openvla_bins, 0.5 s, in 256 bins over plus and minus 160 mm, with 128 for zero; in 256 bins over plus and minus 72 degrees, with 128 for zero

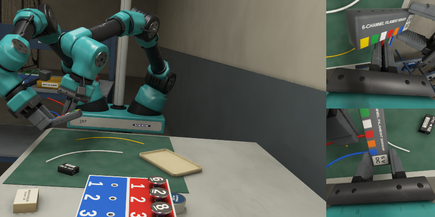R -336 37 905, 64 73 24, 11 23 -97, 34. L -288 9 956, -42 89 17, -90 -38 -20, 3. Camera 347, 10 -97 -20

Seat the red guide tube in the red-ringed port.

128 128 128 128 128 128 0 127 127 133 128 128 128 1
